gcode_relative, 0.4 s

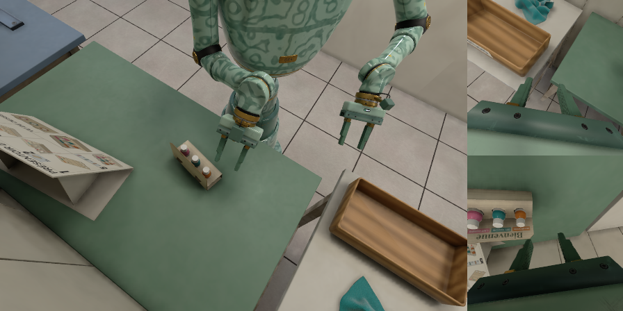R 407 -251 146, 51 -43 -74, 64 76 0, 50. L 422 145 131, 65 -33 -68, -45 -90 0, 50. Base. Camera 676 -355 761, -41 18 -89, 25 96 8

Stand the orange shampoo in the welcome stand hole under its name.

T1 G91 G1 X0.9 Y1.7 Z1.0
